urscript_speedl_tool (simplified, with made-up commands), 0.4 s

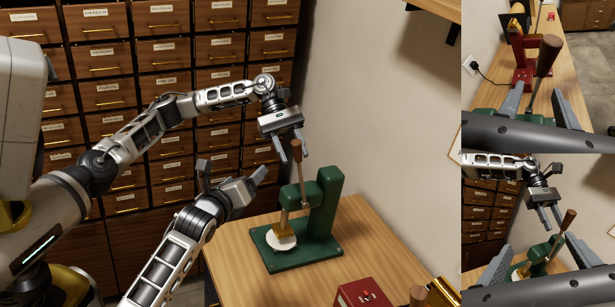R 51 559 687, 46 16 87, 75 -60 -29, 81. L 177 583 806, 32 48 -82, -94 25 -22, 43. Camera 938, 2 59 81, 100 -3 0

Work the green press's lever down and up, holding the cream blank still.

right: speedl(in_tool([-0.008, -0.002, 0.080, 0.00, -0.01, 0.07]), a=5)
right: rq_move(67)
left: speedl(in_tool([-0.017, 0.084, 0.097, -0.01, 0.00, 0.38]), a=5)
left: rq_move(154)
